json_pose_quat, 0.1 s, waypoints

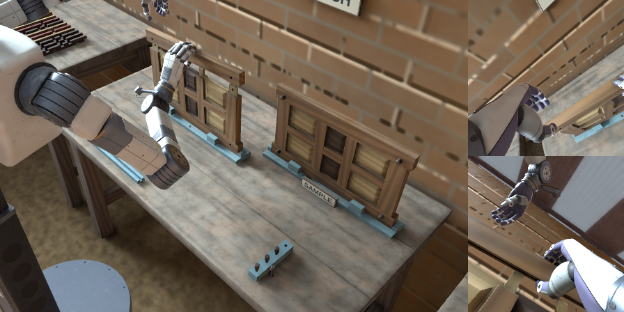R 655 -114 312, 100 -9 2, -2 7 100, 38, tips 14 18 124, 21 72 125, 5 72 125, -12 72 122, -28 71 109. L 701 55 388, 0 0 -100, -97 22 0, 40, tips 15 -19 124, 21 -74 125, 4 -74 126, -13 -75 122, -28 -76 109. Base. Camera -447 -1008 1098, 63 40 -66, 55 -84 1
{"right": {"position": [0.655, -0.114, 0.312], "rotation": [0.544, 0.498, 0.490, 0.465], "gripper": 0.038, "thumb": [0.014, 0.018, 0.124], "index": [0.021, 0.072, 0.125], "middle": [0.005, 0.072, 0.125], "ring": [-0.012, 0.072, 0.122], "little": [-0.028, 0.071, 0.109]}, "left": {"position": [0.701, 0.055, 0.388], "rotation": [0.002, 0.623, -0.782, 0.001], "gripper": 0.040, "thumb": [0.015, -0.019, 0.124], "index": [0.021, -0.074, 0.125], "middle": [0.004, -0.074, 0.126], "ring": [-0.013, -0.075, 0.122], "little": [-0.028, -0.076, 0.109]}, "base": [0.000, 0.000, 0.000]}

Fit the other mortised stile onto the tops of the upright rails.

{"right": {"position": [0.654, -0.115, 0.311], "rotation": [0.534, 0.509, 0.481, 0.474], "gripper": 0.024, "thumb": [0.016, 0.043, 0.119], "index": [0.021, 0.061, 0.123], "middle": [0.004, 0.067, 0.124], "ring": [-0.013, 0.068, 0.121], "little": [-0.028, 0.069, 0.109]}, "left": {"position": [0.700, 0.054, 0.388], "rotation": [0.002, 0.620, -0.785, 0.000], "middle": [0.004, -0.075, 0.126], "little": [-0.028, -0.077, 0.109]}}
